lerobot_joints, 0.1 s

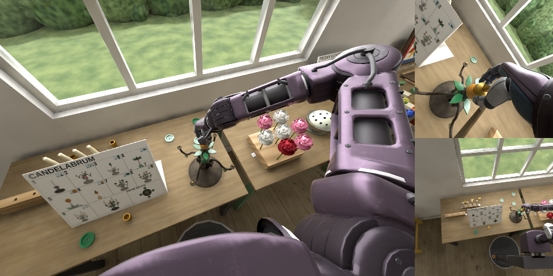R joints 102 40 -119 127 53 -55 71, 428 -65 303, -10 -8 -99, 87 48 -13, 29, tips 14 19 104, 21 60 105, 5 61 105, -8 36 47, -18 35 43. Torso joints 847. Base. Camera 122 -16 758, 56 -11 -82, -19 -98 0
{"j1.pos": 101.7, "j2.pos": 40.4, "j3.pos": -119.3, "j4.pos": 126.8, "j5.pos": 52.9, "j6.pos": -55.2, "j7.pos": 71.4, "grip.pos": 36, "thumb_x.pos": 14.0, "thumb_y.pos": 18.8, "thumb_z.pos": 104.2, "index_x.pos": 20.7, "index_y.pos": 60.1, "index_z.pos": 105.0, "middle_x.pos": 5.0, "middle_y.pos": 60.5, "middle_z.pos": 105.0, "ring_x.pos": -8.3, "ring_y.pos": 36.1, "ring_z.pos": 47.2, "little_x.pos": -18.2, "little_y.pos": 35.2, "little_z.pos": 42.5, "t1.pos": 847.4, "forward.pos": 0.0, "left.pos": 0.0, "turn_left.pos": 0.0}

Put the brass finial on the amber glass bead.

{"j1.pos": 108.3, "j2.pos": 39.8, "j3.pos": -126.3, "j4.pos": 121.3, "j5.pos": 70.7, "j6.pos": -38.0, "j7.pos": 36.6, "grip.pos": 37, "thumb_x.pos": 13.5, "thumb_y.pos": 17.5, "thumb_z.pos": 104.2, "index_x.pos": 19.7, "index_y.pos": 59.7, "index_z.pos": 104.9, "middle_x.pos": 5.0, "middle_y.pos": 60.9, "middle_z.pos": 105.1, "ring_x.pos": -8.3, "ring_y.pos": 35.1, "ring_z.pos": 51.0, "little_x.pos": -18.1, "little_y.pos": 34.2, "little_z.pos": 45.4, "t1.pos": 843.4, "forward.pos": 0.1, "left.pos": 0.1, "turn_left.pos": 0.0}
